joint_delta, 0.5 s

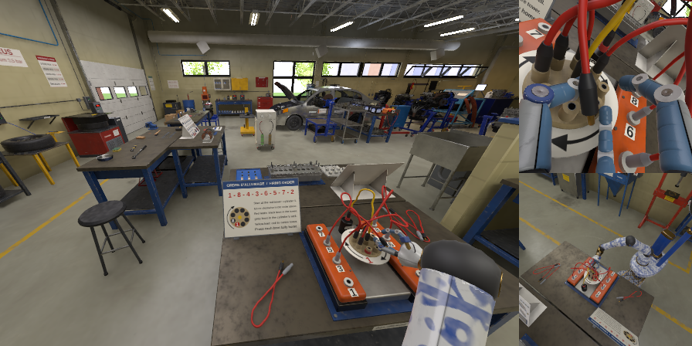R joints 23 47 -23 95 105 77 -46, 656 -194 179, 83 49 -27, 51 -86 1, 40, tips 0 -27 146, 23 13 147, -27 15 147. Torso joints 558. Base. Camera 29 173 752, 86 22 -46, 25 -97 0

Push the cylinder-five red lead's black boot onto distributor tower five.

R468391471696584452423497t500500500i500499500m504498500 B500500500
